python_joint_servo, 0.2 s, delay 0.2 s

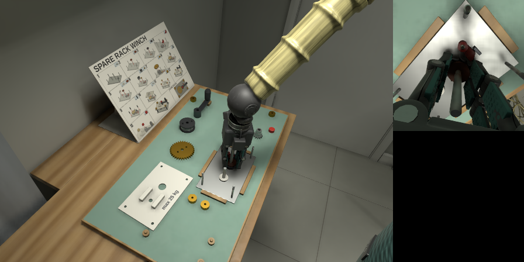R joints 142 14 32 122 -49 -39 107, 599 -49 55, 2 2 -100, -72 -70 -3, 31. Torso joints 522. Camera 308 439 701, 49 -54 -69, -73 -69 2
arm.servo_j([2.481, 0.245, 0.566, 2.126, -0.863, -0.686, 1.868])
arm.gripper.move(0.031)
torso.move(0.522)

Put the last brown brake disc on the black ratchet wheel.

arm.servo_j([2.481, 0.249, 0.564, 2.128, -0.866, -0.678, 1.868])
arm.gripper.move(0.046)
